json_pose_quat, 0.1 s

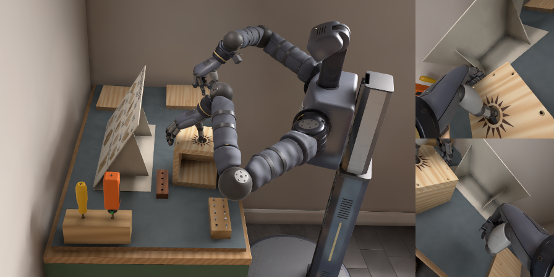R 491 -8 208, 0 0 -100, 82 57 0, 0, tips 21 44 81, 18 45 124, 6 44 74, -10 40 66, -22 39 60. L 464 261 166, -1 -1 -100, -98 -22 1, 82, tips 15 2 124, 21 -95 125, 4 -95 125, -13 -96 122, -28 -96 106. Base. Camera 60 1582 1093, 20 -81 -55, -95 -29 8
{"right": {"position": [0.491, -0.008, 0.208], "rotation": [0.000, -0.462, -0.887, 0.001], "gripper": 0.000, "thumb": [0.021, 0.044, 0.081], "index": [0.018, 0.045, 0.124], "middle": [0.006, 0.044, 0.074], "ring": [-0.010, 0.040, 0.066], "little": [-0.022, 0.039, 0.060]}, "left": {"position": [0.464, 0.261, 0.166], "rotation": [0.007, 0.781, -0.625, 0.002], "gripper": 0.082, "thumb": [0.015, 0.002, 0.124], "index": [0.021, -0.095, 0.125], "middle": [0.004, -0.095, 0.125], "ring": [-0.013, -0.096, 0.122], "little": [-0.028, -0.096, 0.106]}, "base": [0.000, 0.000, 0.000]}

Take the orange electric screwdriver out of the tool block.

{"right": {"index": [0.017, 0.046, 0.124], "little": [-0.022, 0.038, 0.060]}, "left": {"position": [0.464, 0.261, 0.170], "thumb": [0.015, 0.003, 0.124]}}
